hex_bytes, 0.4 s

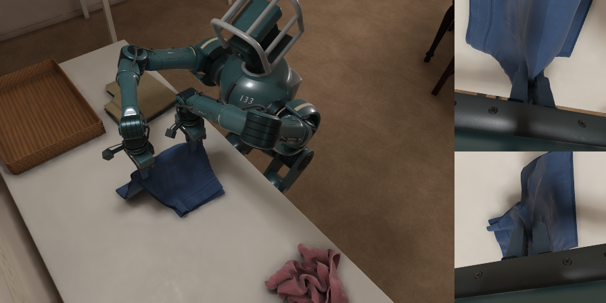R -246 953 701, -1 100 0, -62 0 79, 8. L -100 955 818, -1 100 1, -61 -1 79, 8. Base. Camera 1886, 2 77 64, 100 -2 0

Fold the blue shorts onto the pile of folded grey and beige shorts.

86D83755B8078138C2F698667BD5597ED80D8B3F54800800800
